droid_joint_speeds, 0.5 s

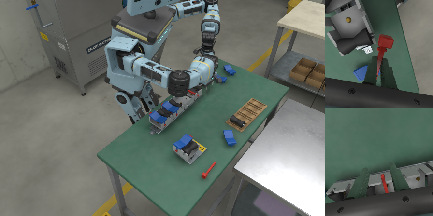R joints 108 25 -101 106 89 -80 102, 425 -69 122, 0 0 -100, -36 -93 0, 42. L joints 115 44 -109 128 87 -76 -62, 359 171 125, 0 0 -100, -57 82 0, 9. Torso joints 479. Base. Camera 639 -1271 1150, -27 67 -69, 93 36 -3

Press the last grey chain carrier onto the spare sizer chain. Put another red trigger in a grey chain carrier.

[-0.09, -0.14, 0.00, -1.11, 0.12, 0.02, -0.93, 0.62, -0.03, -0.47, 0.04, -0.17, 0.03, 0.04, -1.10, 1.00, 0.000, 0.000, 0.000, 0.000]
